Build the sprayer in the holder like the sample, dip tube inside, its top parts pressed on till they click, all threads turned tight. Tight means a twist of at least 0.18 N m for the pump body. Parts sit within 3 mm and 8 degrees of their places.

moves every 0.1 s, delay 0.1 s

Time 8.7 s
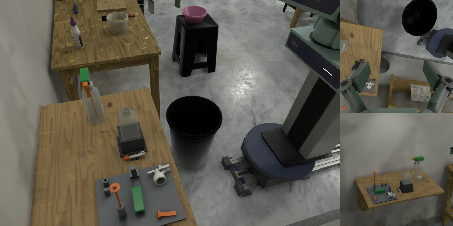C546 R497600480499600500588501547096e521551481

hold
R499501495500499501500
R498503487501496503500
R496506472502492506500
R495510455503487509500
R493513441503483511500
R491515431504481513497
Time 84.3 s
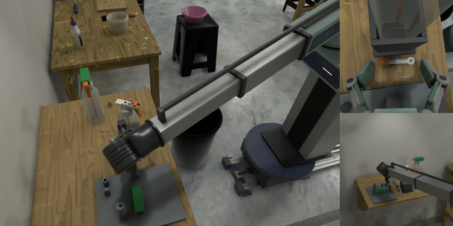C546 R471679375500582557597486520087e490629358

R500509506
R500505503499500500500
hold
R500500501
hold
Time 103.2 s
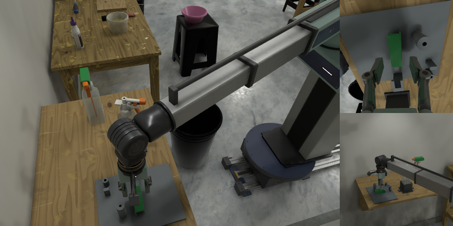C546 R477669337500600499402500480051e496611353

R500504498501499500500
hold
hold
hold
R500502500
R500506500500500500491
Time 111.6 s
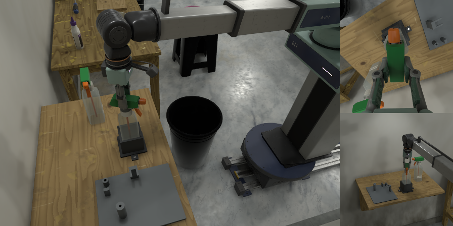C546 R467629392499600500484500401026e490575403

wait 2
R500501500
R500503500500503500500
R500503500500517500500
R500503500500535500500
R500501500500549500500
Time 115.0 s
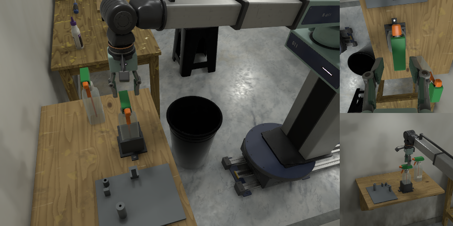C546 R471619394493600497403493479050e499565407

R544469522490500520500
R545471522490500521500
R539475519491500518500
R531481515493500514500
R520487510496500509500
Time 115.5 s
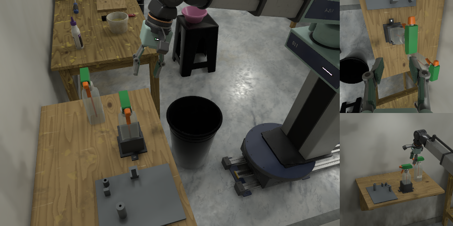C546 R487607401468594485408466482050e529560421

R511494505498500505500
hold
hold
hold
hold
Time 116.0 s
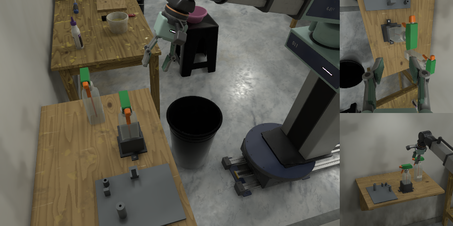C546 R491605403463591483410460483050e534560423

hold
hold
hold
hold
hold
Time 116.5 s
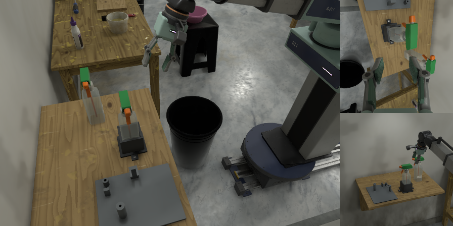C546 R491605403463591483410460483050e534560423

hold
hold
hold
hold
hold
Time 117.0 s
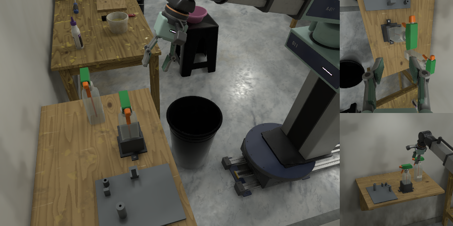C546 R491605403463591483410460482050e534560423

done
